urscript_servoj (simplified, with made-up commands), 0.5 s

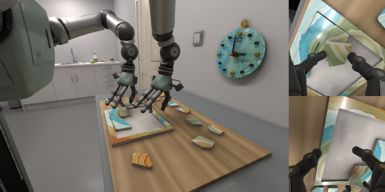R joints 117 7 -131 93 -51 37 -24, 502 -42 79, -21 3 -98, -93 -33 18, 59, tips 0 -39 145, 23 103 129, 0 37 147, -23 103 129. L joints 111 24 -115 120 -66 16 34, 399 87 80, -13 -1 -99, 86 50 -12, 38, tips 0 29 145, 23 -94 136, 0 -27 147, -23 -93 137. Torso joints 671. Base. Camera 268 -501 305, 34 89 -31, 93 -36 -2
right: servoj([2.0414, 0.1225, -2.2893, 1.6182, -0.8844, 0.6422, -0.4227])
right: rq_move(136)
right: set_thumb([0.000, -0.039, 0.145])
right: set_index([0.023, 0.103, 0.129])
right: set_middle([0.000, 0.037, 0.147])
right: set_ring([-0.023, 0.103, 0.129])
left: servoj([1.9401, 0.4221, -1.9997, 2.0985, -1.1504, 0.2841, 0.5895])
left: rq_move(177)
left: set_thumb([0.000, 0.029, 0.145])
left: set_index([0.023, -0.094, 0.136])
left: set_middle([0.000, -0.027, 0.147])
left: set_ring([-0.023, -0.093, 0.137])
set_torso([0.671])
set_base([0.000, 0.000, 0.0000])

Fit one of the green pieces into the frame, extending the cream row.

right: servoj([1.9755, 0.0039, -2.3167, 1.3058, -0.9967, 0.6404, -1.6550])
right: rq_move(135)
right: set_middle([0.000, 0.038, 0.147])
left: servoj([1.8754, 0.2033, -1.9585, 1.9484, -1.1196, 0.3364, 0.2310])
left: rq_move(207)
left: set_thumb([0.000, 0.025, 0.144])
left: set_index([0.023, -0.096, 0.134])
left: set_middle([0.000, -0.020, 0.145])
left: set_ring([-0.023, -0.091, 0.138])
set_torso([0.670])
set_base([0.000, 0.000, -0.0005])
